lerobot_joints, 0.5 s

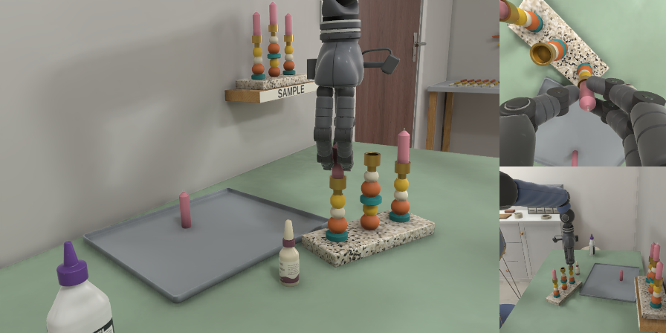R joints 126 49 -123 126 -73 16 69, 613 -283 164, -1 1 -100, -6 100 1, 6, tips 0 -15 175, 15 13 177, -15 14 177. Torso joints 473. Base. Camera 461 391 343, 40 -87 -27, -91 -41 -4
{"j1.pos": 126.3, "j2.pos": 49.1, "j3.pos": -123.5, "j4.pos": 126.0, "j5.pos": -72.8, "j6.pos": 16.0, "j7.pos": 69.1, "grip.pos": 4, "thumb_x.pos": 0.0, "thumb_y.pos": -14.6, "thumb_z.pos": 175.4, "index_x.pos": 15.2, "index_y.pos": 13.4, "index_z.pos": 176.6, "middle_x.pos": -15.2, "middle_y.pos": 14.3, "middle_z.pos": 176.8, "t1.pos": 473.1, "forward.pos": 0.0, "left.pos": 0.0, "turn_left.pos": 0.0}

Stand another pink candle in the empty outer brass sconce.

{"j1.pos": 129.0, "j2.pos": 48.6, "j3.pos": -122.0, "j4.pos": 124.9, "j5.pos": -75.2, "j6.pos": 19.6, "j7.pos": 68.8, "grip.pos": 20, "thumb_x.pos": 0.0, "thumb_y.pos": -24.6, "thumb_z.pos": 175.9, "index_x.pos": 15.2, "index_y.pos": 26.7, "index_z.pos": 177.5, "middle_x.pos": -15.2, "middle_y.pos": 26.7, "middle_z.pos": 177.8, "t1.pos": 474.3, "forward.pos": 0.0, "left.pos": 0.0, "turn_left.pos": 0.0}
